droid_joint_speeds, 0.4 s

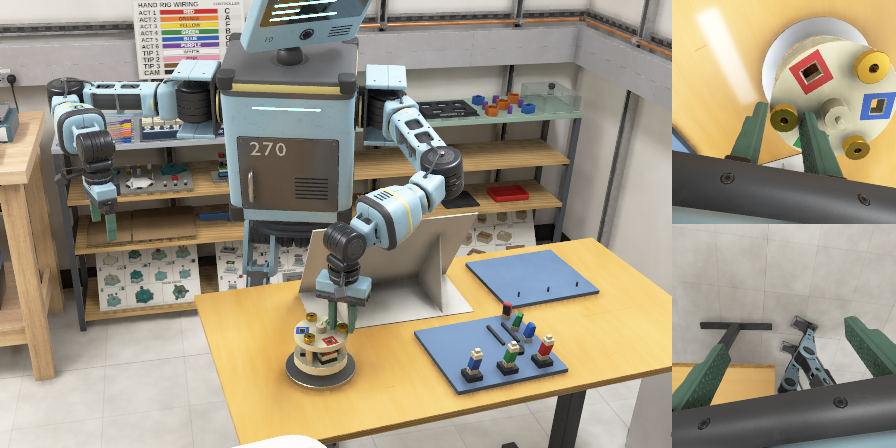R joints 99 92 -91 128 -94 86 91, 304 -431 225, 0 -1 -100, -81 -58 1, 110. L joints 95 27 -99 77 -94 76 35, 538 163 124, -1 0 -100, -28 -96 0, 31. Torso joints 496. Base. Camera 1931 187 1074, -89 -3 -45, -4 100 2

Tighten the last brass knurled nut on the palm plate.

[0.00, 0.00, 0.00, 0.00, 0.00, 0.00, 0.00, 0.00, -0.03, 0.02, 0.05, 0.00, -0.02, 0.00, 2.15, 0.71, 0.000, 0.000, 0.000, 0.000]
